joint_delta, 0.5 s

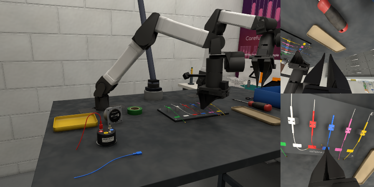R joints 47 42 67 68 85 32, 322 34 34, -2 9 -100, -26 96 9, 0. L joints -3 6 100 62 61 -67, 398 269 115, 21 -47 -86, 92 38 1, 13. Camera 859 -524 252, -87 45 -22, 46 89 0

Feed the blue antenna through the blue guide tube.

R526464560475500525500
